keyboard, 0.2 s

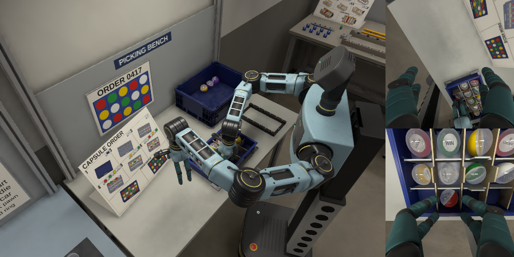R 157 1071 819, 0 100 0, 66 0 75, 42, tips 18 -29 131, 19 29 131, -19 29 131, -19 -29 131. L -56 911 660, 0 100 0, -40 0 92, 112, tips 19 66 131, 19 -66 131, -19 -66 131, -19 66 131. Base. Camera 1160, 0 72 69, 100 0 0

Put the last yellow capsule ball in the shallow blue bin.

R> a5 r20 w42 i2 j1
